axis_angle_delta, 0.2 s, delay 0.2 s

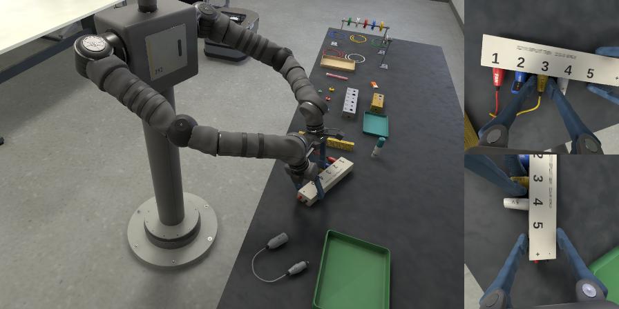R 715 85 30, 26 36 -90, 96 4 29, 63. L 680 213 24, 35 -5 -94, -13 -99 1, 20. Camera 954 -698 872, -45 59 -67, 77 64 5

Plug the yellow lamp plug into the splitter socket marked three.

right position: -0.8 0.1 -1.2; rotation: -0.20 -0.05 0.98 6.3; gripper: 5.6
left position: 0.7 -0.2 0.2; rotation: 0.03 -1.00 -0.05 0.8; gripper: 0.0
